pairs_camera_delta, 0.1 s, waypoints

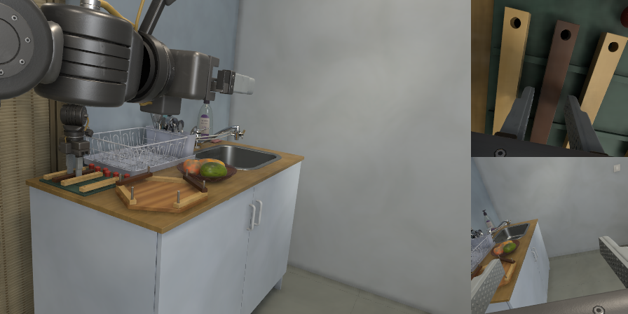R -39 -102 501, 41 -9 91, 90 19 -39, 110. L -585 54 1364, -9 97 24, 87 19 -46, 36. Base. Camera 1311, 9 -97 -24

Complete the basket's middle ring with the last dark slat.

R: position x=+1 y=+0 z=+0 rotation rx=+0.1 ry=+0.1 rz=+0.1 | L: position x=-1 y=+6 z=+1 rotation rx=+0.1 ry=-0.6 rz=-0.3 | base forward=+0 left=+0 turn_left=+0.0
